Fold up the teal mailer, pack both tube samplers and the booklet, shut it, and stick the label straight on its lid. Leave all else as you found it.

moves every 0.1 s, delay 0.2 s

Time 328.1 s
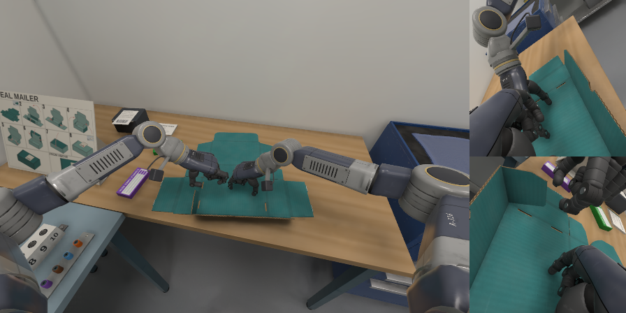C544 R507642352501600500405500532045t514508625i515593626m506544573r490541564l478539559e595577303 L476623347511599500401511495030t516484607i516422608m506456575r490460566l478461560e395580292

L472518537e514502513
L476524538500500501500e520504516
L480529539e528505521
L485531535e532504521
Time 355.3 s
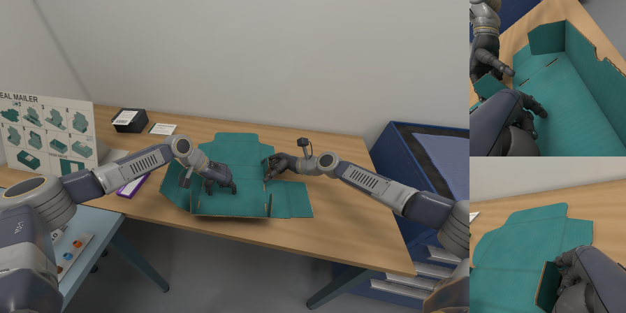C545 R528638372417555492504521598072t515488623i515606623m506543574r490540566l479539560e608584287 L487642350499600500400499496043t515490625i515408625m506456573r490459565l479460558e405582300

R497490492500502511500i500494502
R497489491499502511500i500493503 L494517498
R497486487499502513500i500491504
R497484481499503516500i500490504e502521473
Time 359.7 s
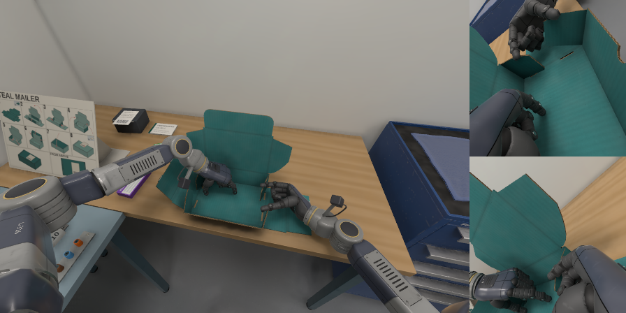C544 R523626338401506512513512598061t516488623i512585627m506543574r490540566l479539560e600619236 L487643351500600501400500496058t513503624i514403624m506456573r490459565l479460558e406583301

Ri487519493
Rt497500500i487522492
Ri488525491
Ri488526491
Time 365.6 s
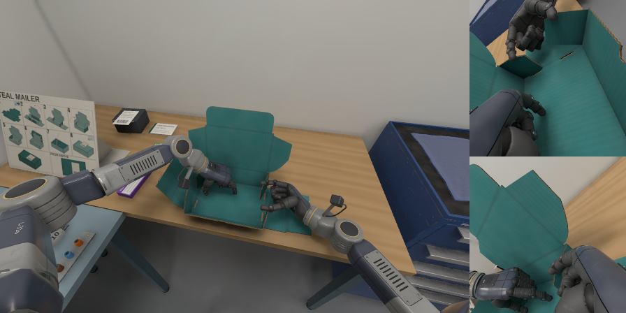C544 R523626338401505512512512599061t516492622i516592626m506543574r490540566l479539560e600618236 L487643351500600501400500496058t513503624i514403624m506456573r490459565l479460558e406583301

R505505496485506500500
R504505494486504501500t499497501i488516494
R503506494490502501500t501496501i490514494
R502507497493501500500
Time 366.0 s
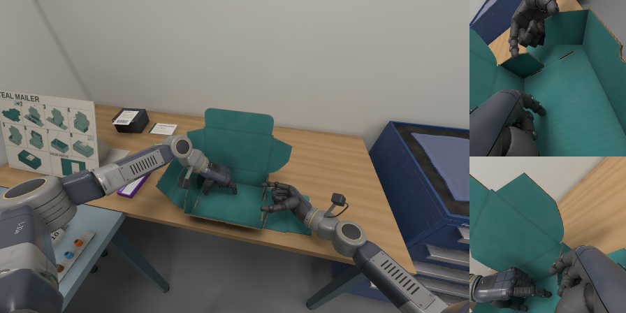C544 R523625335401506516517523596063t514491623i512596625m506543574r490540566l479539560e609610236 L487643351500600501400500496058t513503624i514403624m506456573r490459565l479460558e405583301

Rt501499500
R501507502496500500500i494510496
Ri495509497
R502507503i496508497
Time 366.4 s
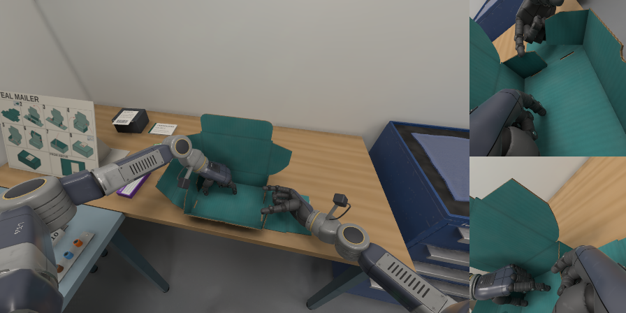C544 R523625333401506516517527595067t515488623i511598624m506543574r490540566l479539560e611607237 L487643350500600501400500496058t513503624i515403625m506456573r490459565l479460558e405583301

Ri497508498
Ri498507498
Ri499507498
Ri500507497
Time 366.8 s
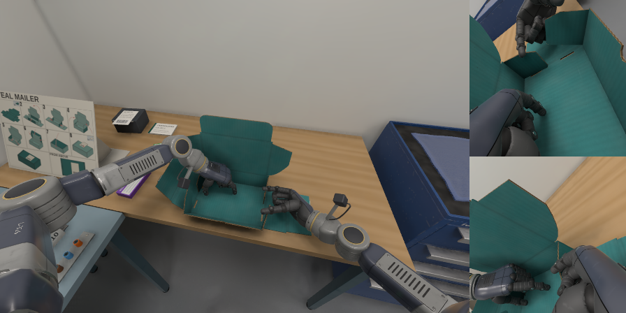C544 R523625333401506516517528594067t515488623i511597625m506543574r490540566l479539560e611607237 L487643350500600501400500496058t514503624i515403625m506456573r490459565l479460558e405583301

Ri500508497
hold
hold
Ri498506499
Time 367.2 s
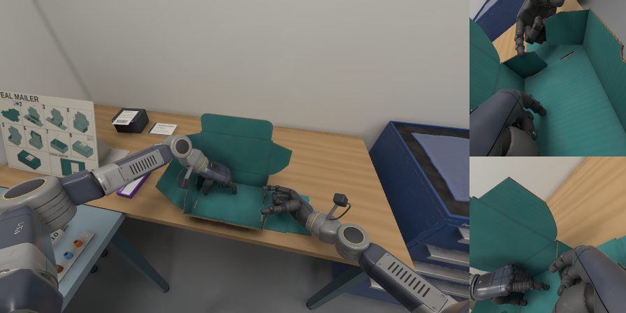C544 R523625333401506516517529594067t515488623i515597625m506543574r490540566l479539560e611607237 L487643350500600501400500496058t514503624i515403625m506456573r490459565l479460558e405583301

Ri498504499
hold
Ri497503499
Ri497503499
hold
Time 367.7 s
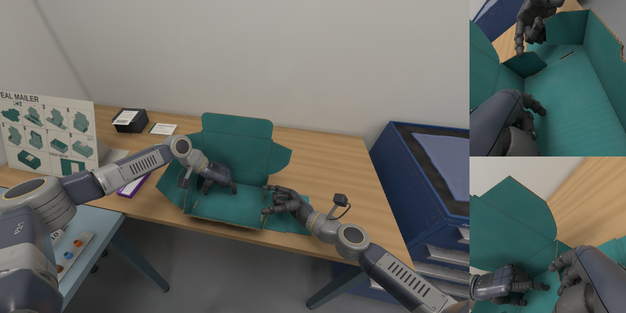C544 R523625333401506516517529594067t515488623i516597626m506543574r490540566l479539560e611607237 L487643350500600501400500496059t514503624i515403625m506456573r490459565l479460558e405583300

Ri497502499
Ri496502499
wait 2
Ri497502499
hold
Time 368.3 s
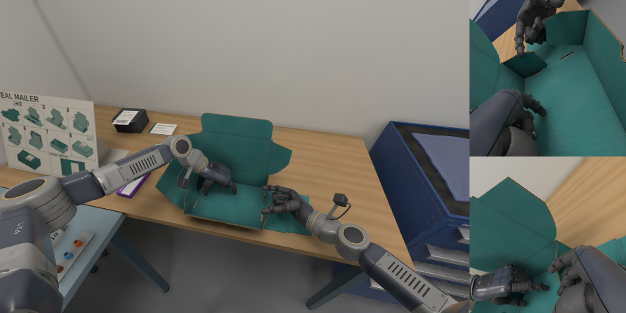C544 R523625334402506516517529594066t515488623i516596626m506543574r490540566l479539560e611607237 L487643350500600501400500496059t514503624i515403625m506456573r490459565l479460558e405583300

hold
hold
Ri497502500
hold
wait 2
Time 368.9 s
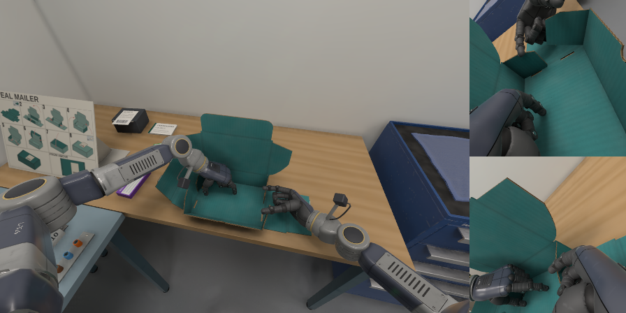C544 R523626334402506516517529594066t515488623i515595626m506543574r490540566l479539560e611607237 L487643350500600501400500496059t514503624i515403625m506456573r490459565l479460558e405583300

Ri498503499
Ri498504498
Ri498505498
Ri498506498
hold
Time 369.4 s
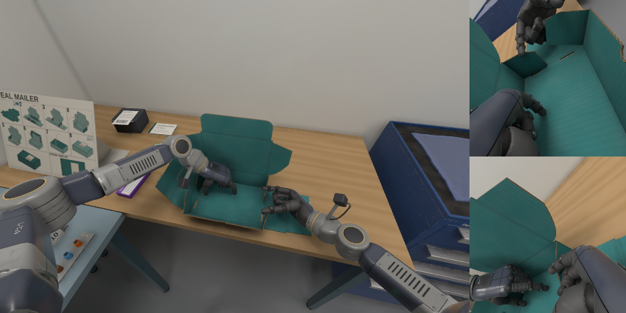C544 R523626333402506516517529594066t515488623i515595626m506543574r490540566l479539560e611607237 L487643350500600501400500496059t514503624i515403625m506456573r490459565l479460558e405583300

hold
hold
hold
Ri498505499
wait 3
Ri498505498
hold
Ri498506498
hold
hold
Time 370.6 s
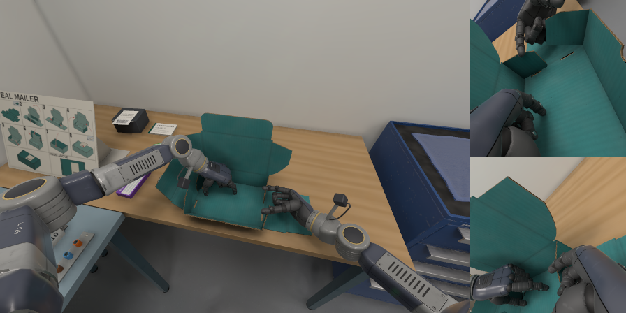C544 R523626333401506516517529594066t515488623i516595626m506543574r490540566l479539560e611607237 L487643350500600501400500496059t514503624i515403625m506456573r490459565l479460558e405583300

Ri498505499
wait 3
Ri497504498
hold
Ri497505498
hold
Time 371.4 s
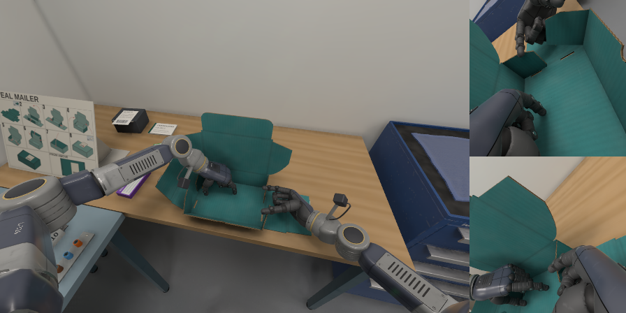C544 R523626333401506516517529594066t515488623i516596626m506543574r490540566l479539560e611607237 L487643350500600501400500496059t514503624i515403625m506456573r490459565l479460558e405583300

R500505502500500499500i497505499
R501507502504500498500i497504499
R502510501508500497500
R501512501510500497500
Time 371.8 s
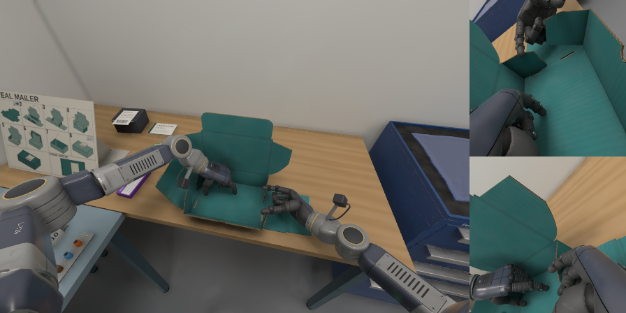C544 R523626333402506517518525595066t515488623i516595626m506543574r490540566l479539560e609609234 L487643350500600501400500496059t514503624i515403625m506456573r490459565l479460558e405583300

R500511501509500497500i496505499e475520486
R501509502i496505498
R501508502500499499500t497500500
Ri496505498
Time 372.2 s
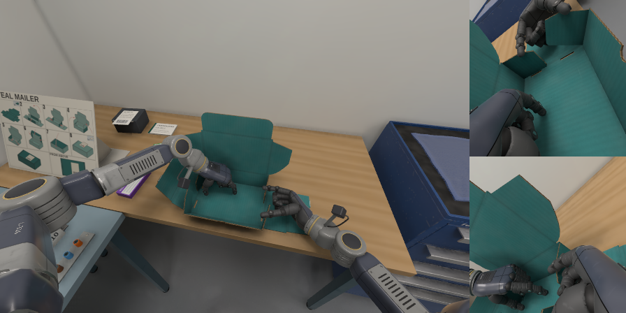C544 R523628333402507518518512598067t518488623i516595627m506543574r490540566l479539560e599618228 L487643350500600501400500496059t514503624i515403625m506456573r490459565l479460558e405583301

Rt494500500
hold
Rt493501500i495506498
Rt492501500
hold
Rt492501500
Rt492501500
R501508503t495501500i498495500
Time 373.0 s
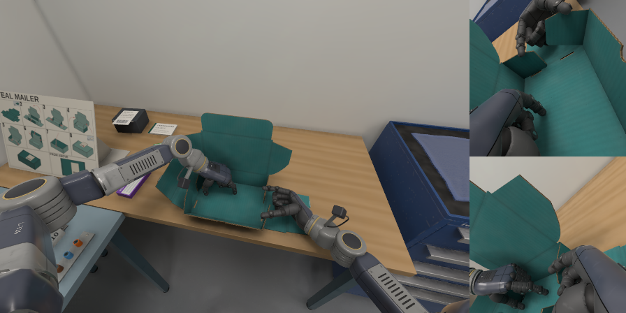C544 R523628333402506517517512598067t517487623i515595626m506543574r490540566l479539560e599618228 L487643350500600501400500496059t514503624i515403625m506456573r490459565l479460558e405583301

R501509506t497501500i499491493
R501509507498500499500t497501500i499491492
R500508506499500499500t496512503i499496500m500500499r500500499l500500499
R501508505t496527505i500489506m500500497r500500497l500500497
R501509505501500498500t497543502i501476502
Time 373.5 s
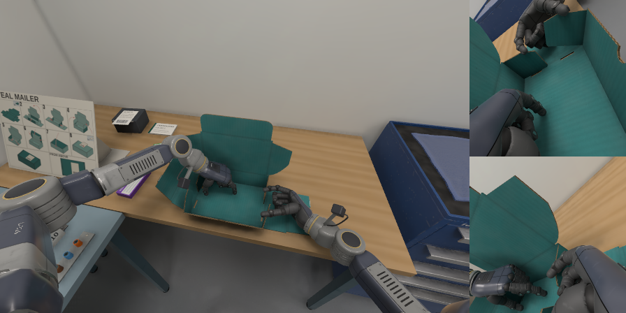C544 R523628334402506517518513598061t520487623i516583621m506543574r490540566l479539560e599618229 L487643350500600501400500496059t514503624i515403625m506456573r490459565l479460558e405583301

R500509504503500498500t497541497i502471492m500500497r500500497l500500497
R499508504504500499500t496527495m500500497r500500497l501500498
R499506503504500499500t497513495i501494492m500500497l501501498e492506500
R500506504504500498500t496507496i500502492m500500497r500500497l500501498e495504501
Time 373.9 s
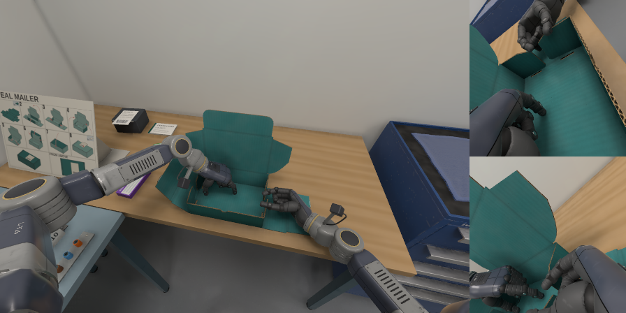C544 R524630336402507517518511598010t521526626i518559623m506543571r491540563l479540557e597620229 L487642350500600501400500496059t514503624i515403625m506456573r490459565l479460558e405583300

R501507504505500498500t494472496i498523491m500500505r499501504l500499504e492505500
Rt491468489i496530500e493504499
Rt492462489i497526506
Rt486470490r500500502
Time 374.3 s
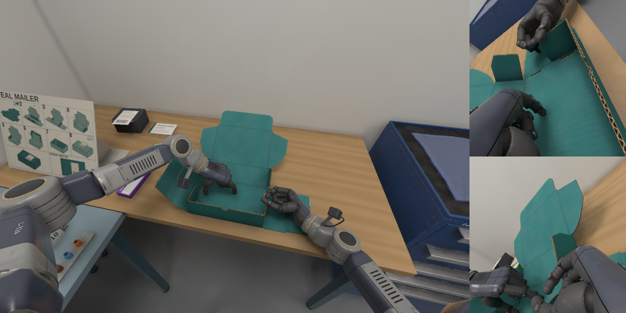C544 R524631337402507518519504598003t523533622i518558611m506543569r490540561l479540555e594622229 L487643350500600501400500496059t514503624i515403625m506456573r490459565l479460558e405583301

R499500501500500500500t485480494i500506504m500500501 L499501501500500500500
Rt485489496
Rt490496498
Rt490498499 Lt500499500
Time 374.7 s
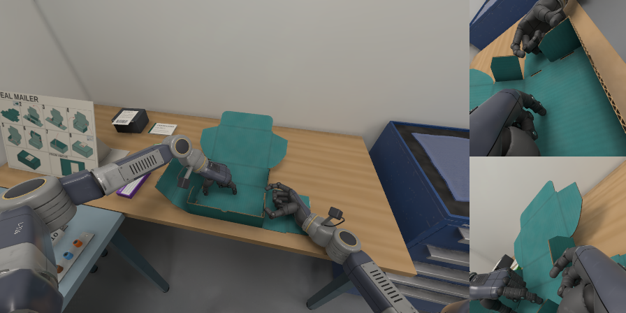C544 R524630337402506519519505598053t521496611i515584617m506543574r490540566l479539559e594622229 L487642350499600500400500496057t515502624i515403625m506456573r490459565l479460558e405583300

Rt490500500
Rt490502501
Rt491503501
Rt491502500
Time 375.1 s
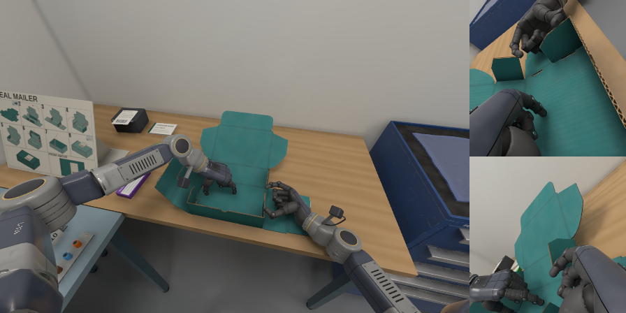C545 R524629337402505519519505598053t518496612i515585618m506543574r490540566l479539559e594622228 L487642350500600500400500496056t515501624i515405625m506456573r490459565l479460558e405583299

R500506499 L499503499
R500511499505499497500t491501499e489506498 L498510498
R499516499509499495500e485509499 L496516498
R499517500509499494500t488500499e486509499 L495518498499500501500
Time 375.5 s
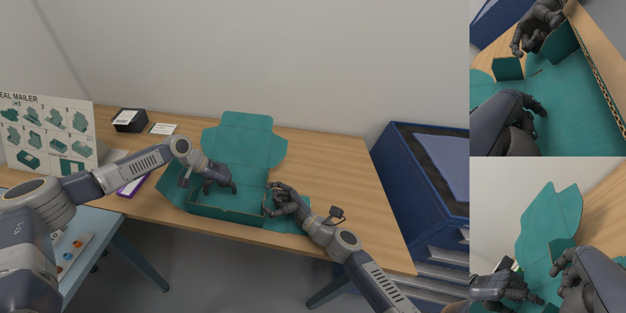C545 R524630337402505519519505598050t518500613i515585618m506543574r490540566l479539559e594622228 L487642350500600501400500496056t515502624i515405625m506456573r490459565l479460558e405583299

R499516502508499495500t487499499e488509500
Rt500506502
Rt505508503
Rt505507504l499500501
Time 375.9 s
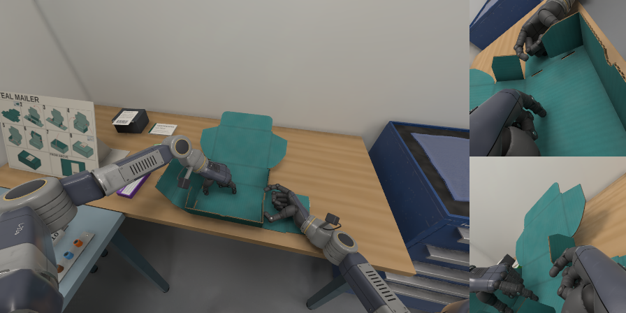C544 R524634338402509519518493598048t510501612i515585618m506543574r490540566l479539559e590625229 L487643351500600501400500495056t514502624i514405625m506456573r490459565l479460558e405583301

hold
hold
hold
hold
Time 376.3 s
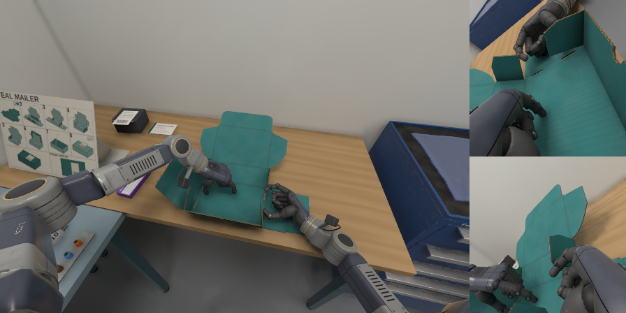C544 R524634338402509519518492598040t515509617i515585618m506543574r490540566l478539560e590625229 L487643351500600501400500495056t514502624i514405625m506456573r490459565l479460558e405583301

R511497498t500496505i500505507l500501500 L496509499i501501501
R521489496t497495507 L496501499t501501501i501499501m500500501l500500501
R520473499t500496506l501500500 L497495499t501503501i501499501r500500501
R513460504500499500500 L500488497t500504500i500499500m500500501e497493500
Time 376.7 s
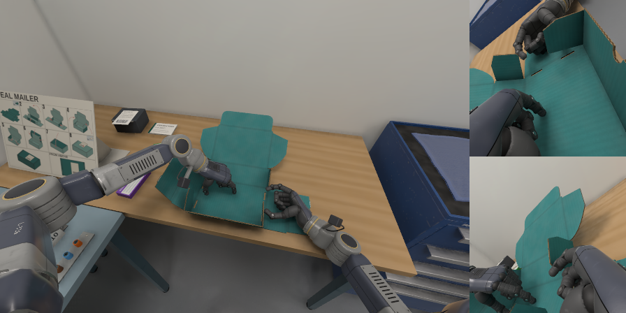C545 R529632336402509519518493598046t514505621i515590624m506543574r490540566l478540560e592622226 L486642350499600500400499496055t514500624i515403625m506456573r490459565l479460559e405583299

R508462508498497498500t504499501 L510482489m500500501e499488503
R505470513495495496500 L518482483500500501500e503487506
R503479519492492494500t500499500 L514489487e503491505
R501486523491490493500
